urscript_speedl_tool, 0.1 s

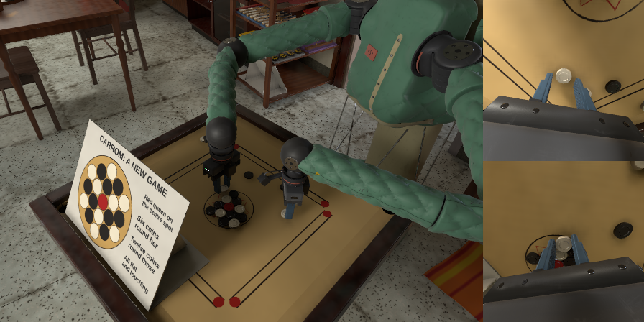R -45 793 781, -1 100 0, 70 0 71, 30. L 153 791 691, -1 100 0, 4 0 100, 42. Base. Camera 819, 1 66 75, 100 -2 0

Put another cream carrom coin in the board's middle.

speedl(in_tool([-0.004, 0.004, 0.019, 0.00, 0.00, 0.00]), a=5) # right
rq_move(202) # right
speedl(in_tool([0.000, 0.002, 0.023, 0.00, 0.00, 0.00]), a=5) # left
rq_move(158) # left
set_base([0.000, 0.000, 0.00])
